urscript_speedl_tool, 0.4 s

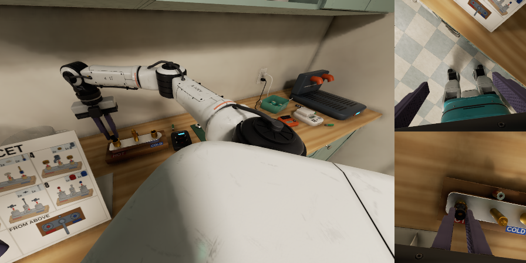R -373 380 435, 0 100 1, 91 0 42, 21. L -231 170 -38, 0 100 0, 32 0 95, 128. Base. Head -71 39. Camera 494, 0 63 77, 100 0 0

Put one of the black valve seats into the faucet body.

speedl(in_tool([0.012, -0.002, 0.034, -0.01, -0.03, 0.00]), a=5) # right
rq_move(255) # right
speedl(in_tool([0.000, 0.000, 0.000, 0.00, 0.00, 0.00]), a=5) # left
rq_move(0) # left
set_base([0.000, 0.000, 0.000])
set_head([0.00, 0.00])
